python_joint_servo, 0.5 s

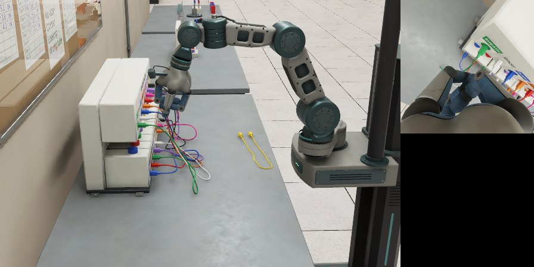R joints -63 58 18 75 6 70 96, 617 175 247, 30 -1 -95, -11 -99 -3, 4, tips 0 5 148, -23 0 93, 0 28 157, 16 0 122. Torso joints 575. Base. Camera 564 1698 789, -3 -93 -37, -100 4 -1
arm.servo_j([-1.100, 1.010, 0.318, 1.301, 0.101, 1.216, 1.672])
arm.gripper.move(0.004)
arm.move_thumb(0.000, 0.005, 0.148)
arm.move_index(-0.023, 0.000, 0.093)
arm.move_middle(0.000, 0.028, 0.157)
arm.move_ring(0.016, 0.000, 0.122)
torso.move(0.575)
base.move(0.000, 0.000, 0.000)

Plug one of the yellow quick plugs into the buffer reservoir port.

arm.servo_j([-1.145, 1.257, 0.201, 1.466, 0.110, 1.329, 1.747])
arm.move_thumb(0.000, 0.006, 0.147)
arm.move_index(-0.024, 0.000, 0.098)
arm.move_middle(0.000, 0.029, 0.158)
arm.move_ring(0.024, 0.000, 0.106)
base.move(0.000, 0.000, 0.001)
